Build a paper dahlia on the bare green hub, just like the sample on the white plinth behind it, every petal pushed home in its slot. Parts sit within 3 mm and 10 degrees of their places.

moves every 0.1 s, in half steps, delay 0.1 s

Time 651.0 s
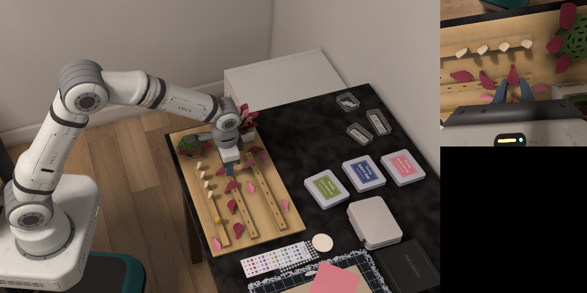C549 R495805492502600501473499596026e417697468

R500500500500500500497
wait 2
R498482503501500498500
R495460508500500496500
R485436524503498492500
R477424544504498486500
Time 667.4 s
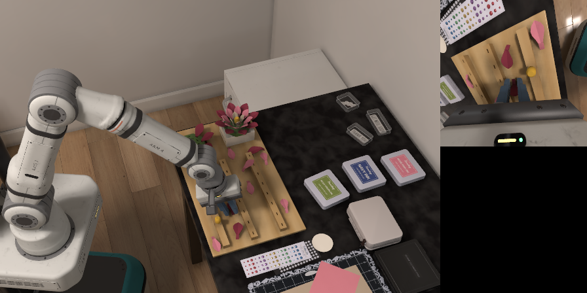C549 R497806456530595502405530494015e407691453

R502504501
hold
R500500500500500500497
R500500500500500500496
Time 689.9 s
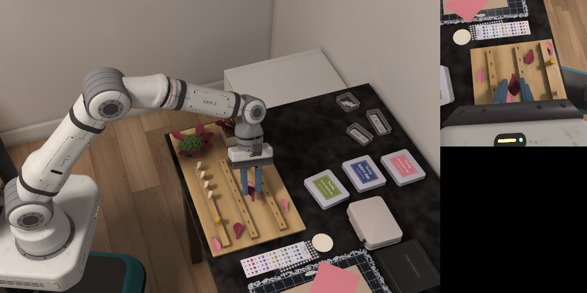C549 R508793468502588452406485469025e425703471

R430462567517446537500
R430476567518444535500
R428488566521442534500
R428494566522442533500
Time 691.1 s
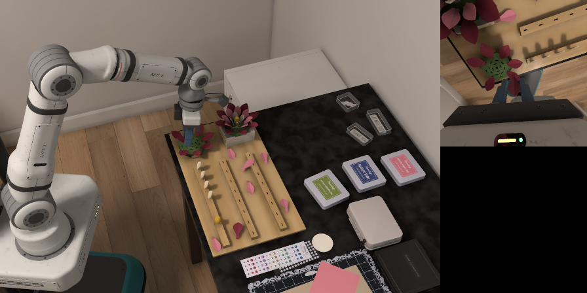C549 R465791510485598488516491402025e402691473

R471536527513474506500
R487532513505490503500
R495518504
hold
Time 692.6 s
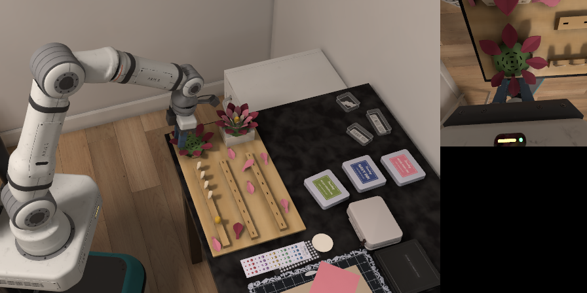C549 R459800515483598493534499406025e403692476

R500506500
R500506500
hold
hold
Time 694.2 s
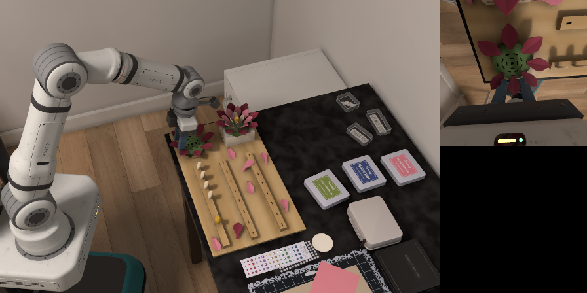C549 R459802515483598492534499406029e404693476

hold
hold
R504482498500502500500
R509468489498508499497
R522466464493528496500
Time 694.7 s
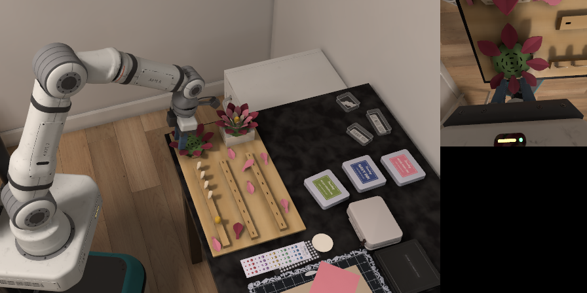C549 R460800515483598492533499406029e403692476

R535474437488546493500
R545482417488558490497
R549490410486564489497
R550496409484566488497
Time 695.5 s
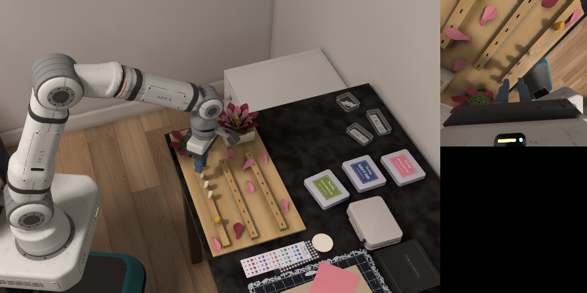C549 R477794483489599488454484413018e405691465

R550504409488566485497
R550504409489566484497
R551504407490566482500
R550508409490566482500
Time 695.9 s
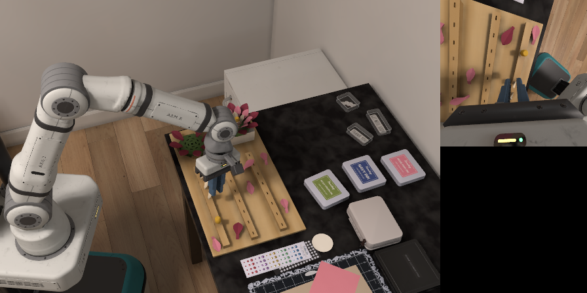C549 R488794463493598484416485448012e410692459

R549512410490564482500
R542516422493556484500
R533520436494544487500
R521524459496528491500
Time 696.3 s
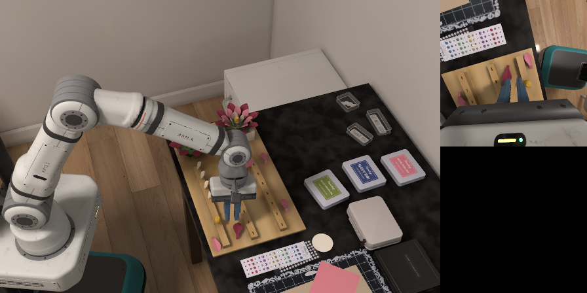C549 R499797442497598481400496497012e418697452

R509524478498512496500
R503516492
hold
hold
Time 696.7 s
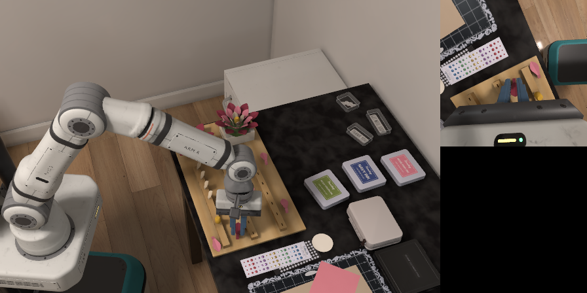C549 R501802438498598479400499506012e421698451

hold
hold
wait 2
R499510497501502498500
R498522496
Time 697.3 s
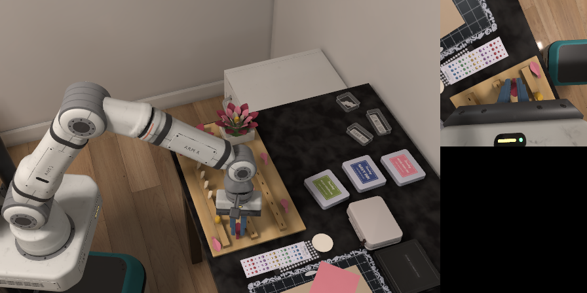C549 R501802438498598480400499506012e421698451

R499524494
R500518496
R499514497
R498510499
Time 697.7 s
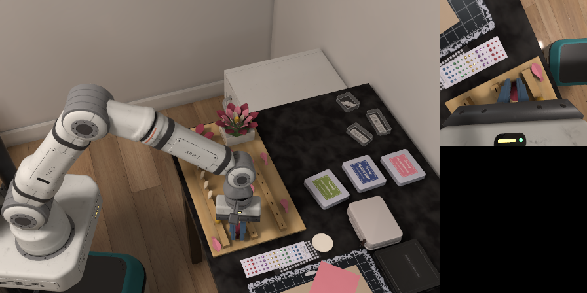C549 R501807437498598480400499507012e422699451

hold
hold
R500500500500500500497
hold
hold
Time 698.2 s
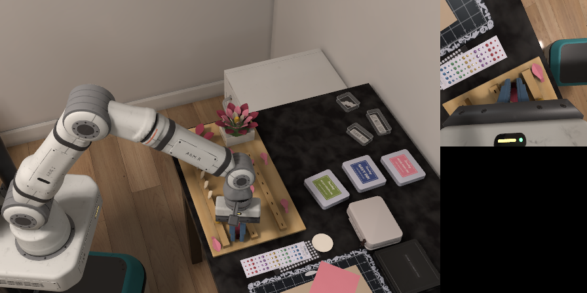C549 R501808437498598480400499507012e423699451

R500498500500500500497
hold
hold
R500500500
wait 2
R504490500500498500500
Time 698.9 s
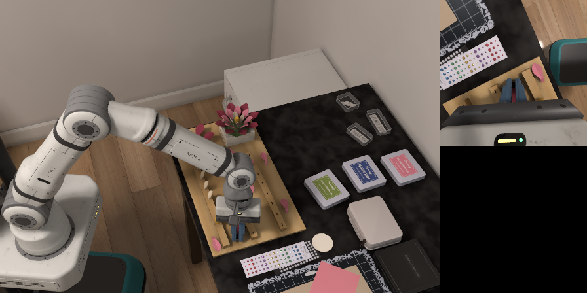C549 R501807437498598480400499507007e423699451

R508480503500496500500
R517478506500490500500
R530482509500482500500
R550488515500470500500
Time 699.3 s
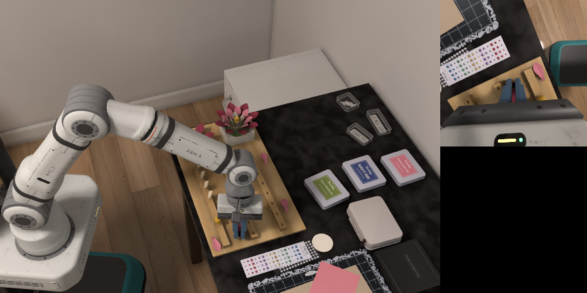C549 R504804437499598480400499501007e423700451

R567492521502462501500
R572504524502460501500
R565516520500464500500
R542522512499476497500
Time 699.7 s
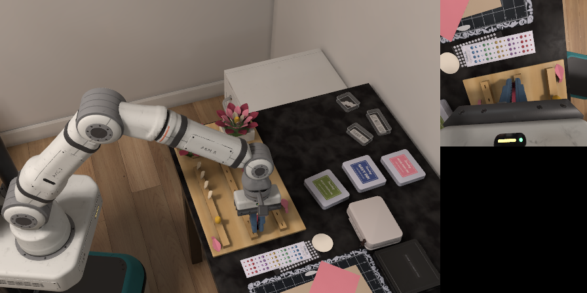C549 R517804442504598481403499474007e432706453

R520522506499488497500
R506512501
R502504501500498500509
hold
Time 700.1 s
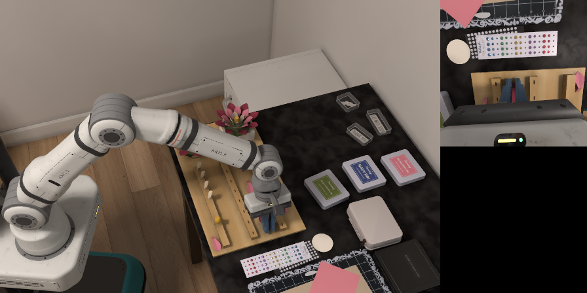C549 R522807443506598481406499466007e434708453

hold
hold
hold
hold
R499486502
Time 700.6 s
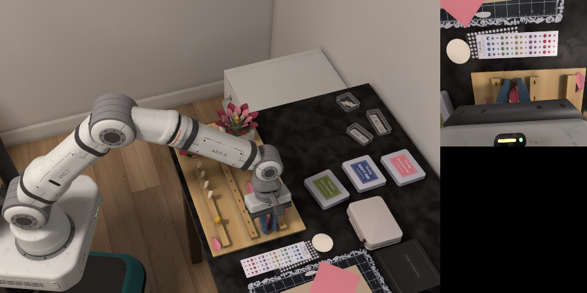C549 R522807443506598481406499465016e434708453

R496474507498500499515
R489468526495500497500
R484470544490500496500
R483480550489500495500
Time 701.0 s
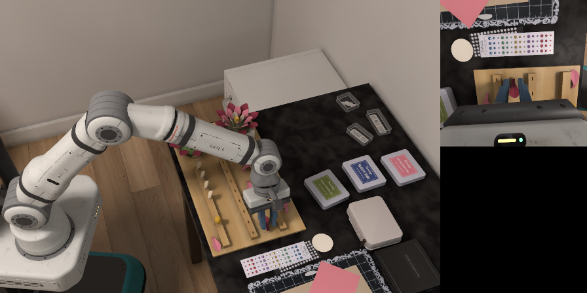C549 R521803445507598480406500465023e431706454

R486490541489500495500
R491504522
R497514505
R499514497
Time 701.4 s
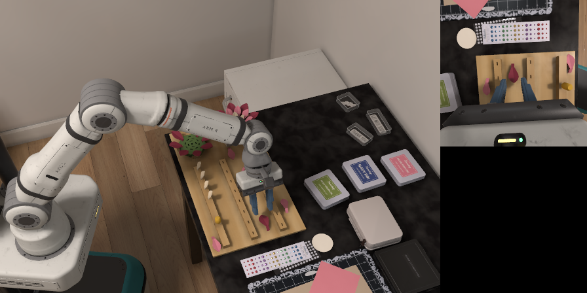C549 R518801454510596472406500465031e428704460

hold
R500500500
hold
hold
hold
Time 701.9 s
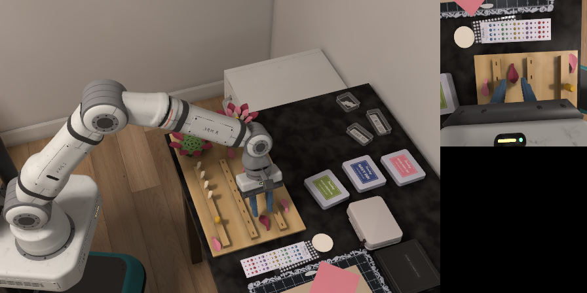C549 R518802453510596473406500465031e429704460

hold
R502510497508502503500
R504522493513502506500
R503524492510500504500
R500518496
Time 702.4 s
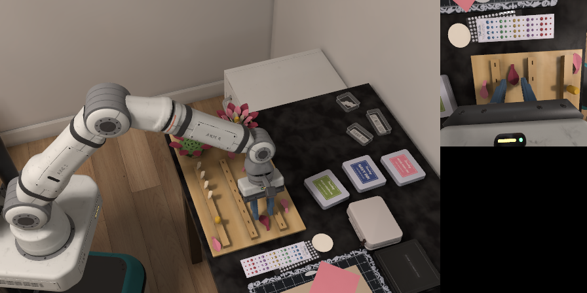C549 R518806452507597479406499466031e431706458

R499512497
R502510497
hold
hold
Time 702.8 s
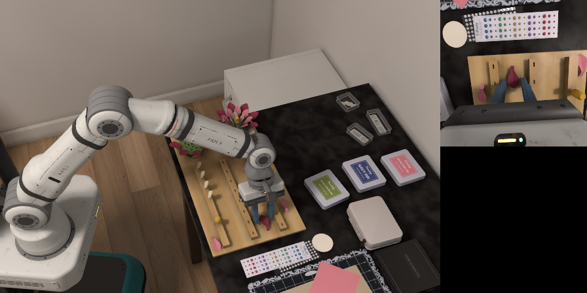C549 R518808452507597479406500466031e432706458

R500500500500500500497
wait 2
R499498502500500500497
R499498502500500500497
R500500500
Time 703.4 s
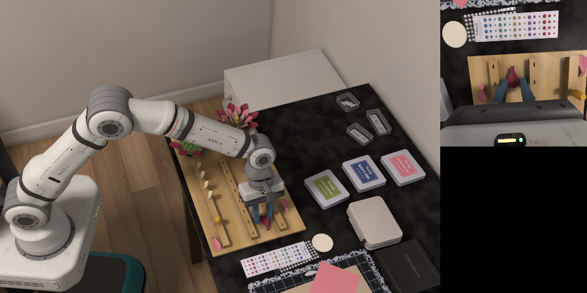C549 R518808452507597479406500466027e432706458

R500500500500500500497
hold
R500498500500500500497
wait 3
R496486507502500501500
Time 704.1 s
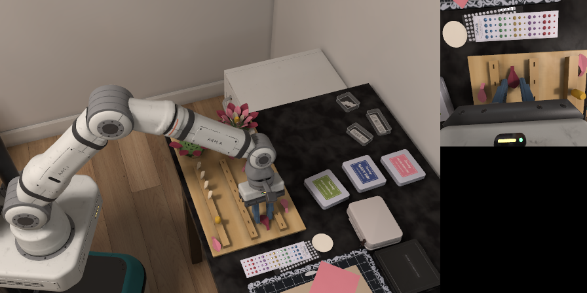C549 R519808452507597479406500466026e432706458

R488470516503500502500
R474460538510500504500
R457460561516502505500
R444462578522502507500
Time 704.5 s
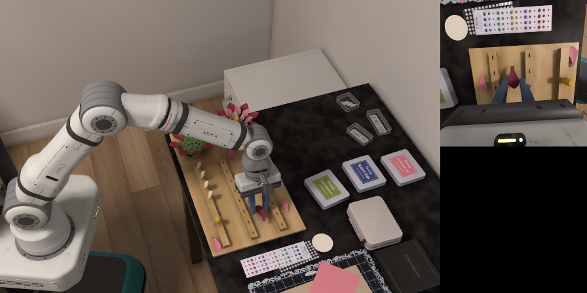C549 R513801460505599485406500466026e426702459

R436466590524500508500
R434472593525500509500
R433478595526500511500
R433482595526502511500
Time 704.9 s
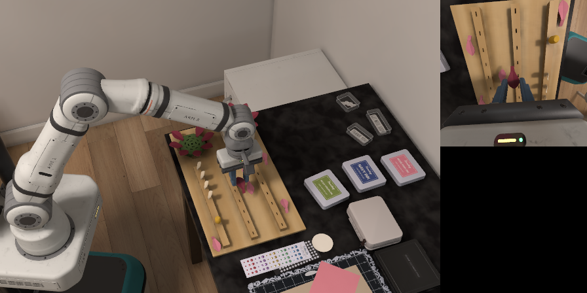C549 R501795477500600501406500467026e419697461

R434486598525502509500
R432488597525500509500
R432488597527500510500
R432492597527500510500
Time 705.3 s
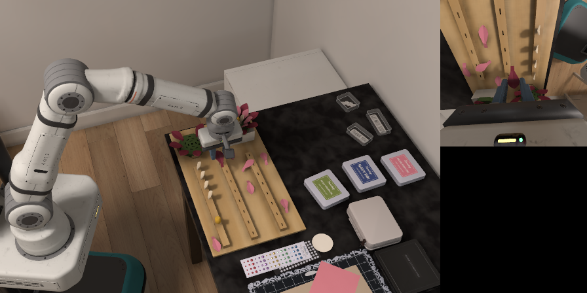C549 R485792501493597521405500468026e409692464

R432494597527500510500
R432502597527502510500
R434508593527502510500
R443516580522500509500
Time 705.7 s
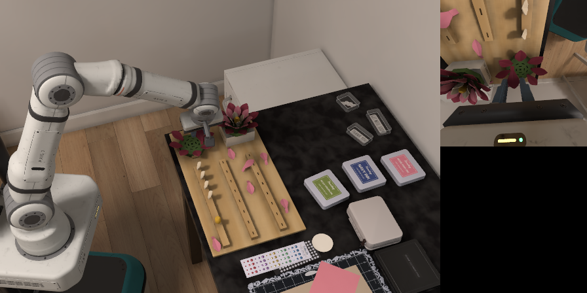C549 R471792521487591539405500468026e404691467

R455522564517500506500
R473526540511500505500
R488526519
R497516505
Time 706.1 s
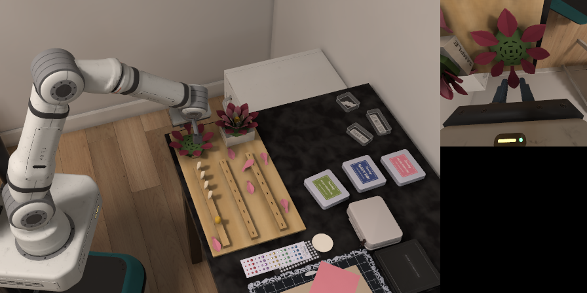C549 R464797531484587547405499468026e405692470

R499504502502500501500
hold
hold
hold
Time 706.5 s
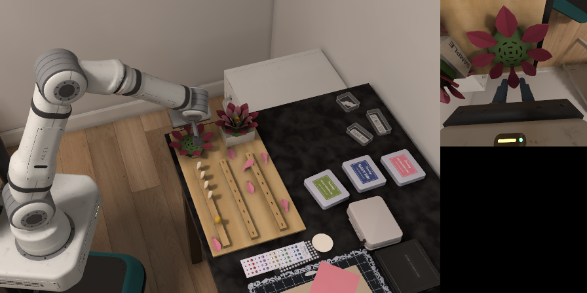C549 R464798531483587547405499468026e405692470

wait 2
R500504500
R500508500498502499500
R500508500
R498504499
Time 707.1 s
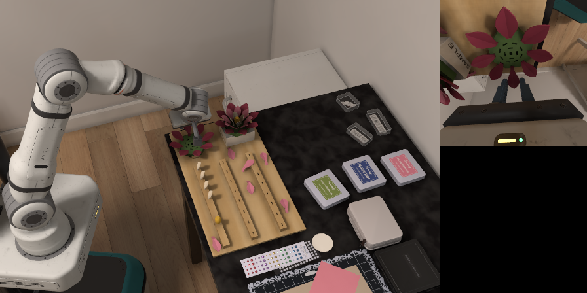C549 R464799531484587547405499469026e406692471

R500504500
R500506500
hold
hold
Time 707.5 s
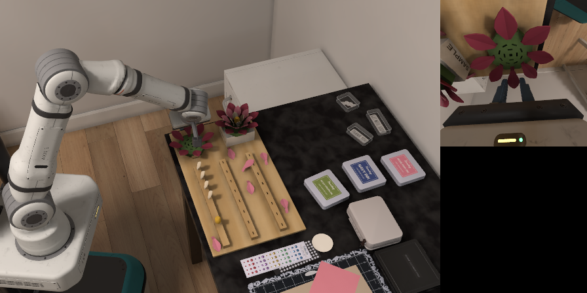C549 R464800531484587547405499469026e406692471

hold
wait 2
R500504500
R500510500498500499500
R500510500
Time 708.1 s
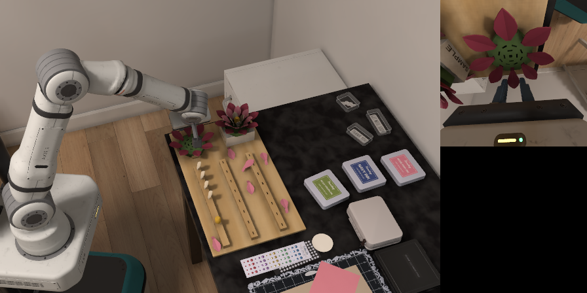C549 R464801531484587546405499469026e406692471

R500508500498500499500
hold
R500502500498500499504
hold
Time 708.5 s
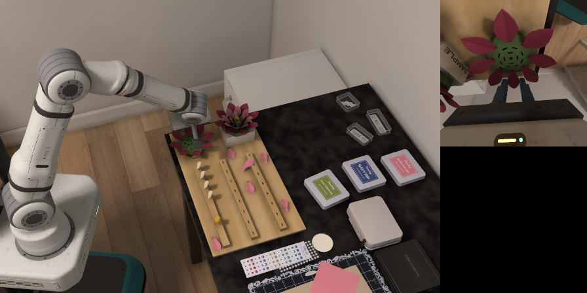C549 R464802531485588546405499469026e407693472

hold
hold
hold
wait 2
R500484493
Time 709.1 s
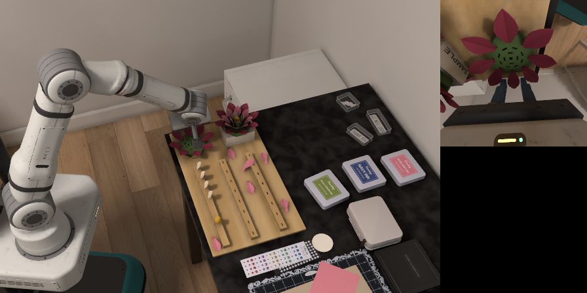C549 R464802531485588545405500469030e407693472

R500468481
R499462452503500499500
R502466426
R518474407503502502500
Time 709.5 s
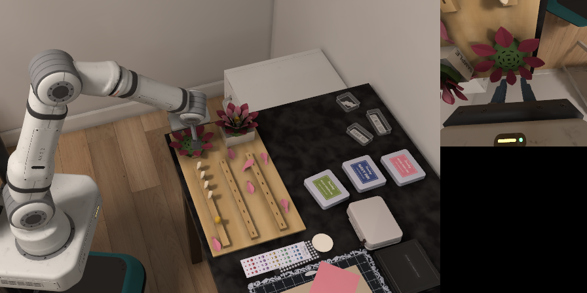C549 R464796524485587546405500469030e403690468

R541484405505502503500
R569496416505502503500
R589504433503502502500
R601516464503502502500
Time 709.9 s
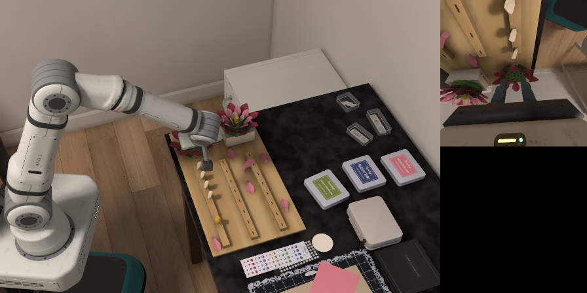C549 R478793503484585550404500471030e409692460

R602524491503502502500
R589530516503502502500
R568530526503502499500
R538528526
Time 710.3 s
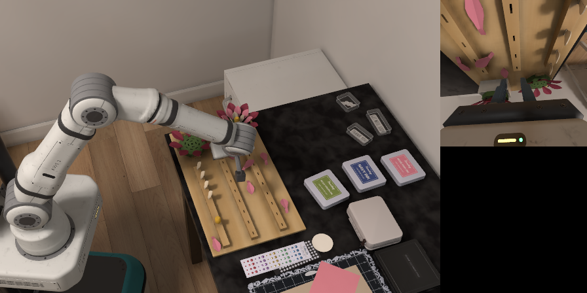C549 R497799504484584552404499472030e426702461

R514524518
R504514509
hold
hold
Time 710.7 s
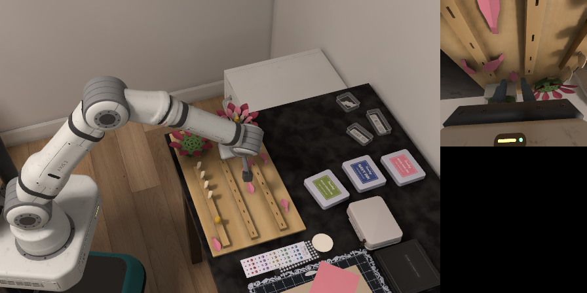C549 R499803507484584552404499472030e429705463

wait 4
R497508508
R496518514497500501500
R496520514
R496516510
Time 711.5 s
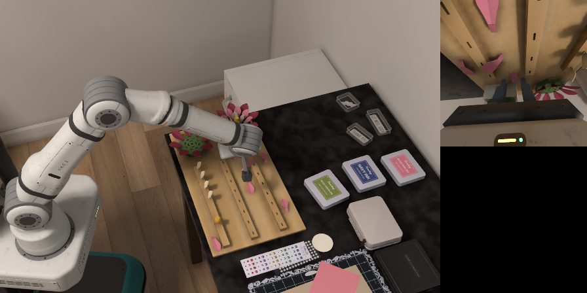C549 R498804508484584552404499472030e429705464

R496512507
R497508505
R498504503
hold
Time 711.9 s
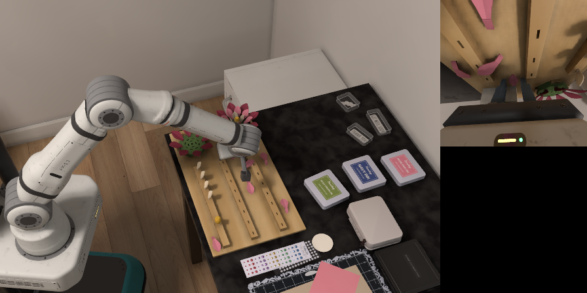C549 R498807510484584551404499472030e430706465

hold
R500500500500500500497
hold
R500500500500500500497
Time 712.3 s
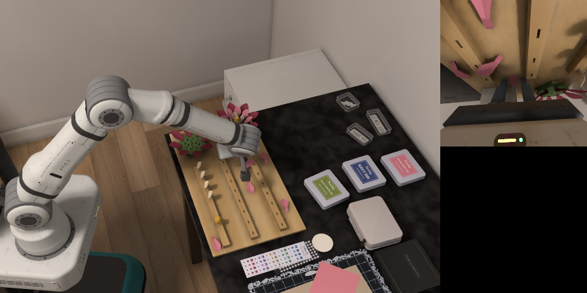C549 R498807510484584551404499472028e430706465

R500498500500500500497
R500498500500500500497
R500500500500500500497
R500500500500500500497
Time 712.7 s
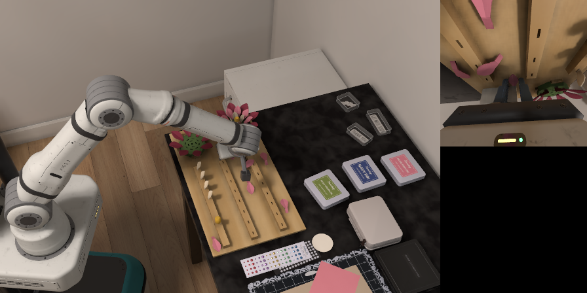C549 R498807510484584551404499472022e430706465

hold
R500500500500500500497
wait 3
R496484491499502502500
R491468480492506505500
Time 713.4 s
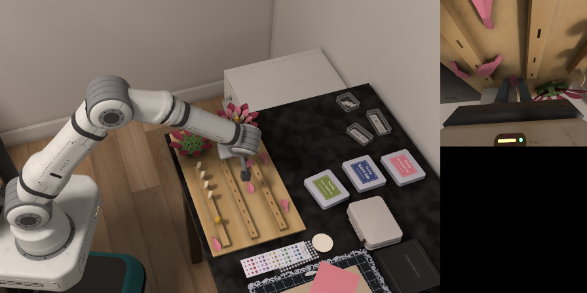C549 R498807510484584551404499472020e430706465

R472456459481516512500
R455456444468526520500
R443458448459538524500
R440466464451544526500
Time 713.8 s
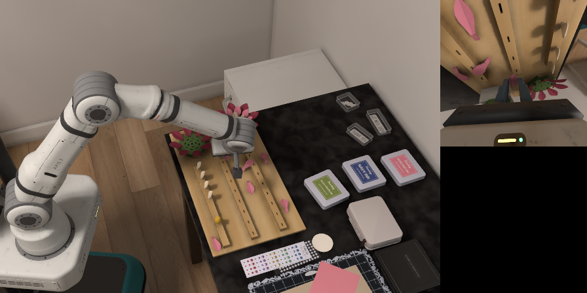C549 R491798500481590539402485488020e420698463

R438470482447546524500
R441476496445548520500
R443480512443550516500
R446484523443550512500
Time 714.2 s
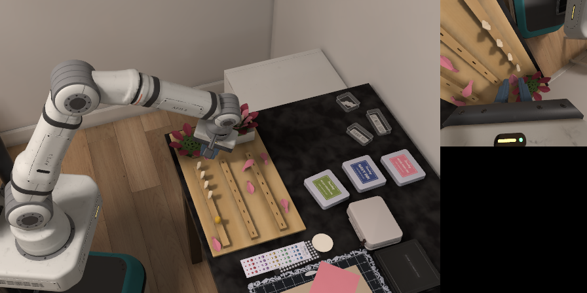C549 R479793497476596514407473526020e413694465

R450490542444548507500
R454500558446546504500
R461518565455540500500
R467530557466530498500
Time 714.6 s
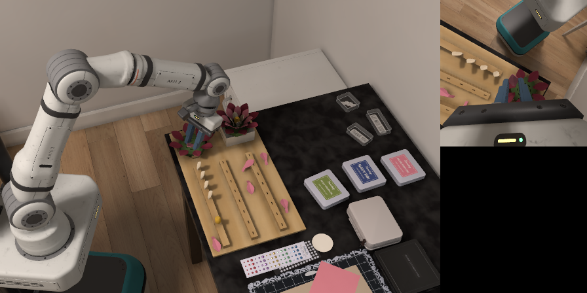C549 R468791506470594483425488565020e411696476

R477534533481516500500
R486530508
R494518494
hold
